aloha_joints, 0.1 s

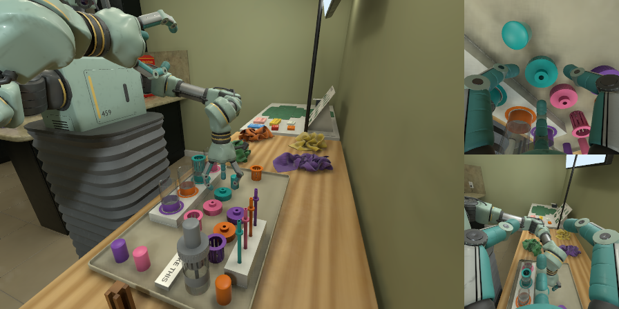R joints 68 58 -39 119 -49 53 -121, 398 -104 474, 0 100 0, 92 0 -39, 72, tips 0 -44 146, 38 22 147, -38 22 146. L joints 74 18 -82 98 -144 117 31, 472 37 60, 0 0 -100, 99 -14 0, 72, tips 0 44 146, 38 -22 147, -38 -22 146. Torso joints 404. Base. Camera 739 -537 431, -35 85 -39, 93 37 -2
[1.287, 0.322, -1.429, 1.719, -2.513, 2.037, 0.547, 0.51, 0.000, 0.044, 0.146, 0.038, -0.022, 0.147, -0.038, -0.022, 0.146, 1.193, 1.016, -0.687, 2.077, -0.860, 0.920, -2.103, 0.50, 0.000, -0.044, 0.146, 0.038, 0.022, 0.147, -0.038, 0.022, 0.146, 0.404, 0.000, 0.000, 0.000]

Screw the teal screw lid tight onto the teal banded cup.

[1.258, 0.319, -1.439, 1.702, -2.528, 2.011, 0.549, 0.51, 0.000, 0.044, 0.146, 0.039, -0.023, 0.147, -0.038, -0.023, 0.146, 1.193, 1.016, -0.688, 2.076, -0.860, 0.921, -2.103, 0.51, 0.000, -0.044, 0.146, 0.039, 0.022, 0.147, -0.038, 0.022, 0.146, 0.404, 0.000, 0.000, 0.000]
